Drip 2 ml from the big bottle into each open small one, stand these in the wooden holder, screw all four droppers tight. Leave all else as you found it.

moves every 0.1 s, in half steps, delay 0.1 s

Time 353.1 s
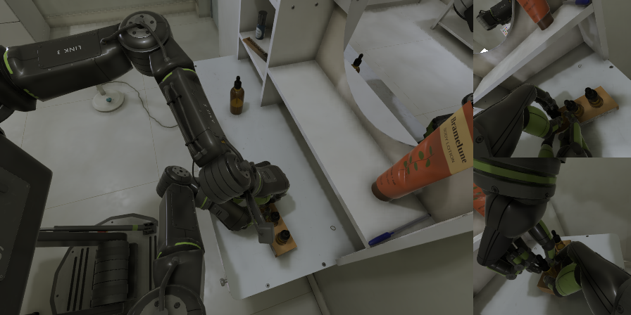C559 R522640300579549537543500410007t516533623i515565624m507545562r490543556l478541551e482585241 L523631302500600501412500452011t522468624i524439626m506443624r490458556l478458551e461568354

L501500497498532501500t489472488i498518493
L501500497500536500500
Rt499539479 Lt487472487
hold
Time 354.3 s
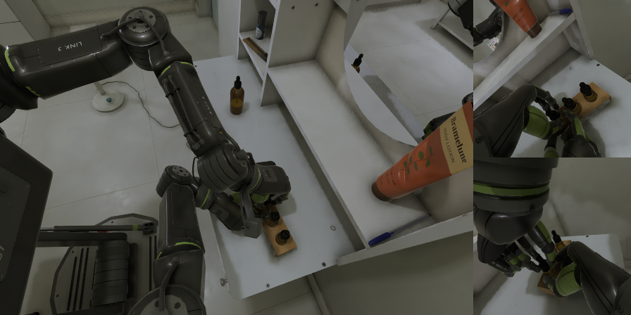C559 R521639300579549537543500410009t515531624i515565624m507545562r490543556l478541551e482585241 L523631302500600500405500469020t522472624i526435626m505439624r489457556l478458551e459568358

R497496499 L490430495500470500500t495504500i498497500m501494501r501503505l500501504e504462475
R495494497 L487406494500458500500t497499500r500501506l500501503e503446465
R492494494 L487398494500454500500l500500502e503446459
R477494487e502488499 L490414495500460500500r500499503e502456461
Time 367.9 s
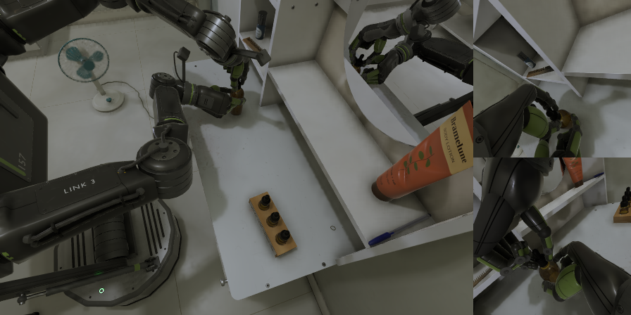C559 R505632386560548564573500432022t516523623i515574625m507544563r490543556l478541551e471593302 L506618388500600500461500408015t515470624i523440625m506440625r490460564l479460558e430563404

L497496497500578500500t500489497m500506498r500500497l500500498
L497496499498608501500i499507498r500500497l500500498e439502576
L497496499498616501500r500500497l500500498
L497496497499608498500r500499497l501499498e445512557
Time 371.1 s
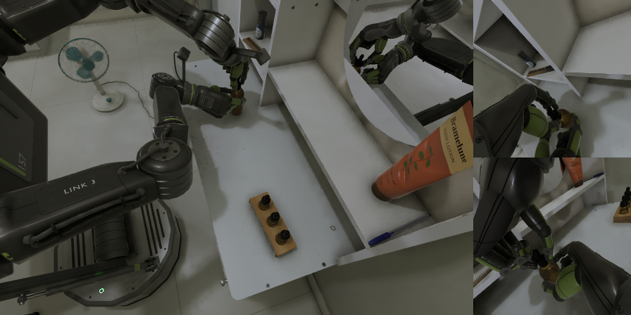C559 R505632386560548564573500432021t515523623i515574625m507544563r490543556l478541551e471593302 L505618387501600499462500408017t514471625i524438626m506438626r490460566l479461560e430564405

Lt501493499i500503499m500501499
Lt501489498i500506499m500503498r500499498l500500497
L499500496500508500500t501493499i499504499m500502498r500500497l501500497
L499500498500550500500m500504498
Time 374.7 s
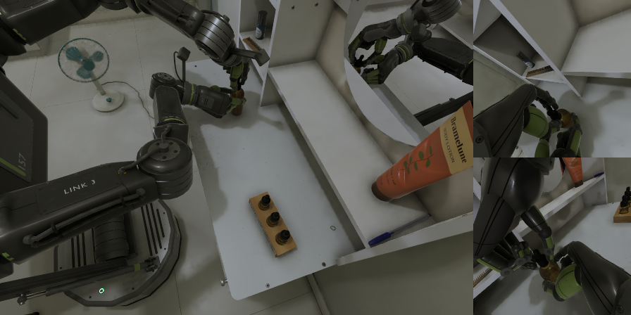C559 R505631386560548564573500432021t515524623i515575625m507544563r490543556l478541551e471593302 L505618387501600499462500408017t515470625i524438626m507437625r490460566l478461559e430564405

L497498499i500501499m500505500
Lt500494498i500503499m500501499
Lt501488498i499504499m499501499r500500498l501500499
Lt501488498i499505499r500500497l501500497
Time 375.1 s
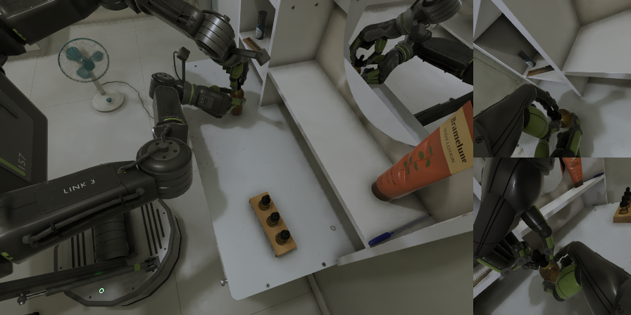C559 R505631386560548564573500432021t515524623i515575625m507544563r490543556l478541551e471593302 L505618387501600499462499408016t515471624i524439625m507440626r490460566l478461559e430564405

L499498498500526500500t501490498m500503499r500500497
L500498500500574500500t501492498i499506498m500503498r500500497l501500498
L498500501500606500500t501491497i499507498m500504498r500500497l500500498e439504576
L498500501500618500500t501490497l500500498
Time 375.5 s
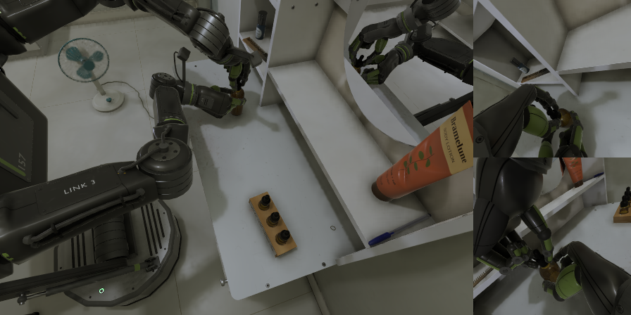C559 R505631386560548564573500432021t515524623i515575625m507544563r490543556l478541551e471593302 L506618387500600499439499420014t515468625i524438626m506439625r490460562l479460556e426564410

L499498498500610500500t500488497i498507498r500500497l500500498e443514557
L501498497499596498500l500499498e462510536
L501500496499588498500i498508498r500499497l500499498
L499498498499584498500l500499498
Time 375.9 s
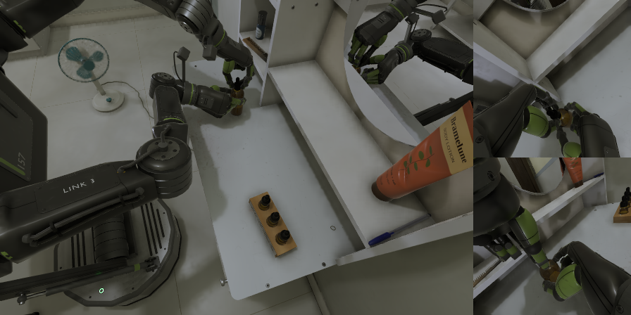C559 R505631386560548564573500432021t515524623i515575625m507544563r490543556l478541551e471593301 L506618387500600501400500497014t515468625i524438626m506439625r490460559l479460553e414567424

L499498498499580498500
L501500497499576498500t501489497i499507498r500499499
L501498496500556500500t500495499i500503499m500502499
L499498496500526500500t500501500i500499500m500499500r500500501l500500501
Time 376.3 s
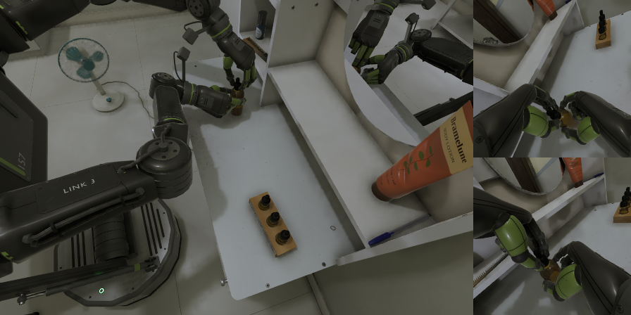C559 R505631386560548564573500432021t515524623i515575625m507544563r490543556l478541551e471593301 L506618388501600500412501547014t515468625i524439626m506439625r490459557l478459552e414573424

Lt500502500i500497500m500497500r500501501
Lt500504500i499495500m500495500
Lt500505499i500494499m500494500r500500502l501501502
Lm500497500r500502503l501502503
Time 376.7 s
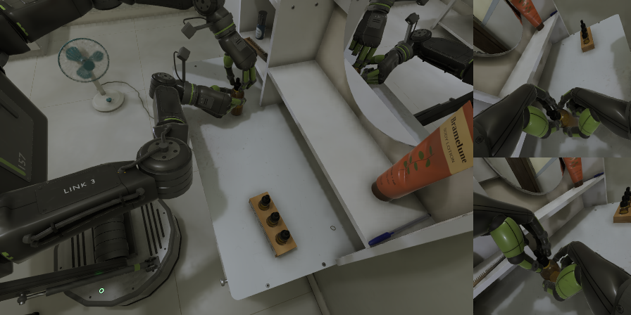C559 R505631386560548564573500432021t515524623i515575625m507544563r490543556l478541551e471593302 L506618387501600500418501557022t514472625i523434626m506435625r490459558l478459553e415574423

Lt500501500i500499500r500501505l500501502
L499498498500498500500l500500502
L499498498500476500500l500500502
L497498499500444500500r500500502e486468509
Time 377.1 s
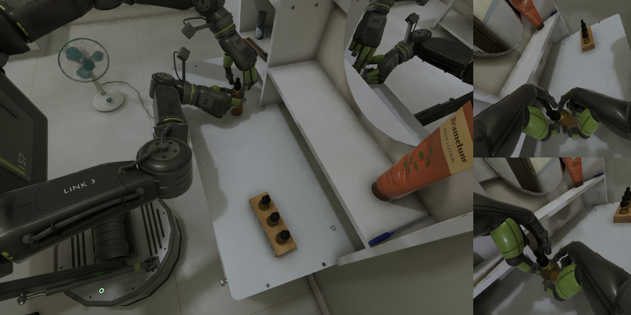C559 R505631386560548564573500432021t515524623i515575625m507544563r490543556l478541551e471593302 L506618387501600500418501557027t514474625i523432626m506433625r490460562l478461555e415574423

Rt505541482 L497496499500426500500r500500502l500500502
L497496499500422500500
L499498496500420500500r500500502l500500502e511480488
L501496496500418500500
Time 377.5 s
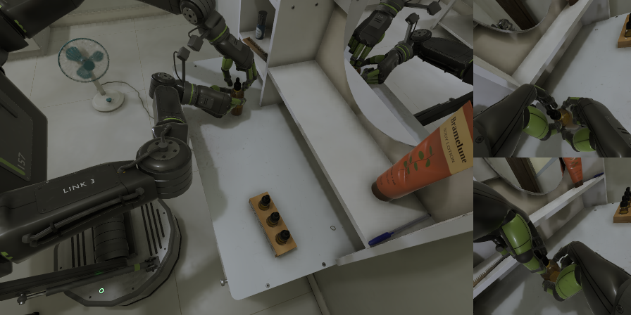C559 R505631386560548564573500432021t515524623i515575625m507544563r490543556l478541551e471593301 L505619388500600500400500504026t514474625i523432626m506433625r490460565l478461558e414566423

L499498498500406500500r500499501l501500501
L499496498500392500500
L499496496500382500500e567484424
L499496496501384502500
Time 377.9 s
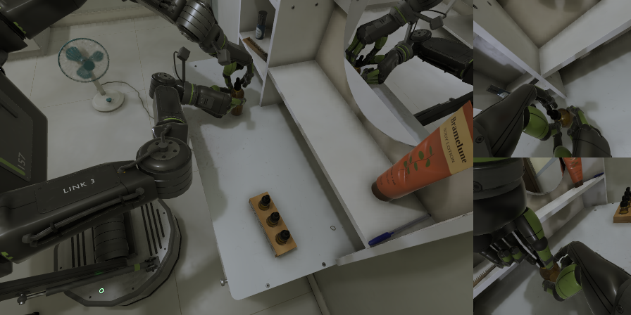C559 R505631386560548564573500432021t515524623i515575625m507544563r490543556l478541551e471593302 L506619388501600499417500444026t514474625i523432626m506433625r491460566l479461559e421564417

L496496495503422501500
L496498495501468502500
L496500499
hold
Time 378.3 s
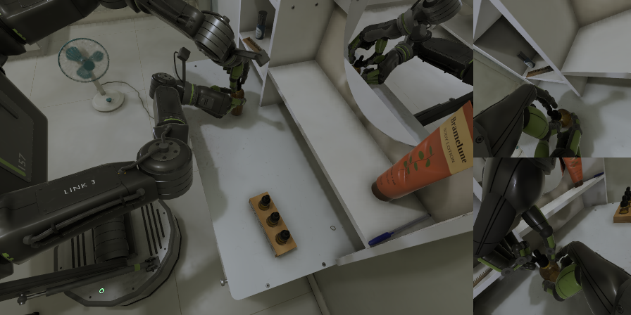C559 R505632386560548564573500432021t515524623i515575625m507544563r490543556l478541551e471593302 L506618387501600500461500408026t514474625i523432626m506433625r491460566l479461559e430563405

hold
L499498496
hold
L501498496
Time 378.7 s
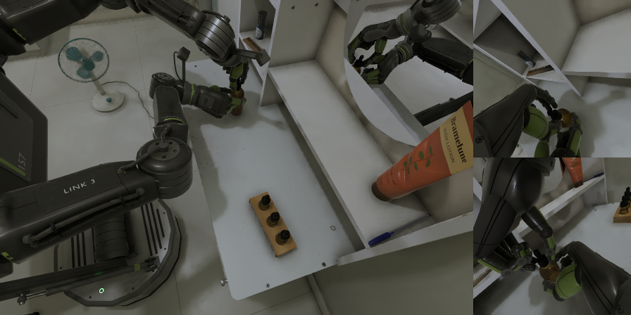C559 R505632386560548564573500432021t515524623i515575625m507544563r490543556l478541551e471593302 L505618387500600499461499408026t514474625i523432626m506433625r491460566l479461559e430563405

hold
hold
hold
hold
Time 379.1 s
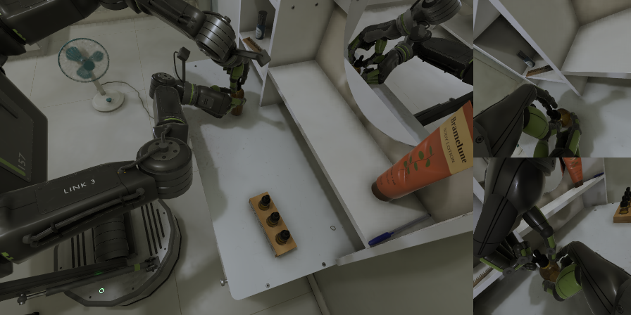C559 R505632386560548564573500432021t515524623i515575625m507544563r490543556l478541551e471593302 L506619387500600499461499408026t514474625i523432626m506433625r491460566l479461559e430564404

hold
hold
hold
hold
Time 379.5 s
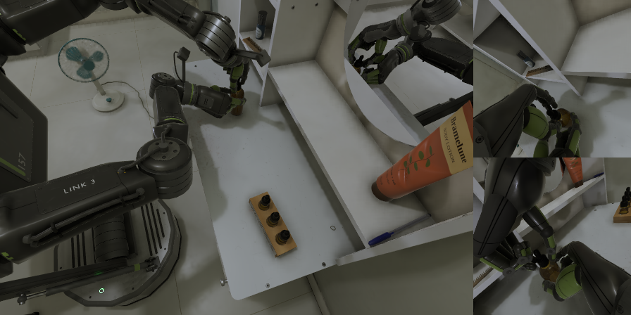C559 R505632386560548564573500432021t515524623i515575625m507544563r490543556l478541551e471593302 L506619387500600499461499408026t514474625i523432626m506433625r491460566l479461559e430564405

hold
hold
hold
Lt501494500i500506500m500504501
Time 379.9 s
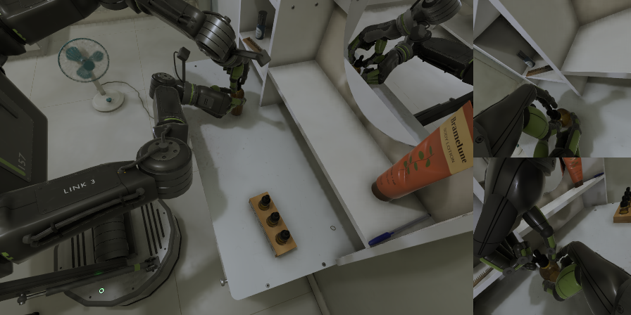C559 R505632386560548564573500432021t515524623i515575625m507544563r490543556l478541551e471593302 L506619387500600499461499408026t514474625i523432626m506433625r491460566l479461559e430564405

hold
Lt500494500i500506500m500505500
Lt500499500i500504500m500506500
Li500501499m500506499
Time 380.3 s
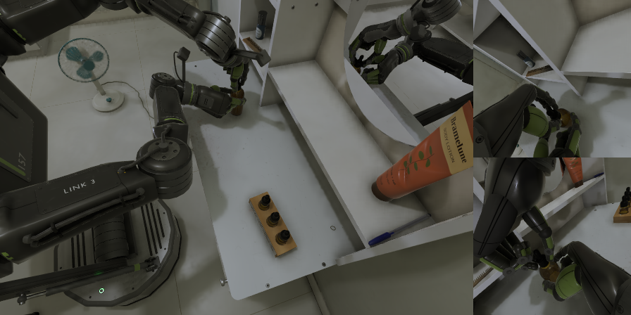C559 R505632386560548564573500432021t515524623i515575625m507544563r490543556l478541551e471593302 L506619387500600499461499408017t515470625i524437626m506438626r491460566l479461559e430564405

Lt500495499i500504499m500501499
Lt501489497i500505498m500501498r500500498l500500499
Lt501488497m500502499r500500497l500500497
L497498497500506500500t501490497i499505498m500503498
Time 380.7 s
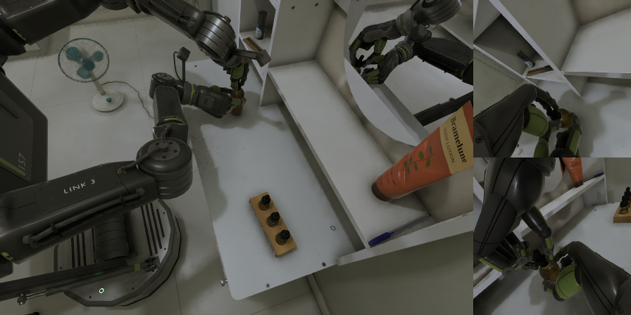C559 R505632386560548564573500432021t515524623i515575625m507544563r490543556l478541551e471593302 L506619387500600499461499408015t515469625i524439626m506438625r491460565l479461559e430564405

L497498499502544499500m500504498r499500497l500500497
L501498502502590499500i498507498r499500497e449496566
L499498503502612499500r500500497l501499498
L498498501500616500500t500488497m500504499r500500497l501499498
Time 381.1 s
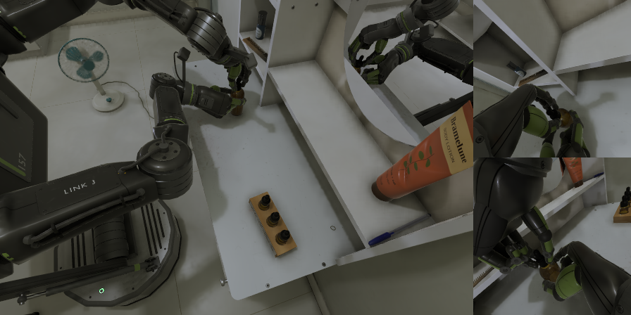C559 R505632386560548564573500432021t515524623i515575625m507544563r490543556l478541551e471593302 L506619387500600500433500426014t515468624i524438625m506439625r490460562l479460555e425563412

L499498498500604500500t501487496i499507498l500499498e451510548
L501498497500590500500m500505498r500499497l500500498
L501498497500584500500l500499498
L501498497499580498500r500499498
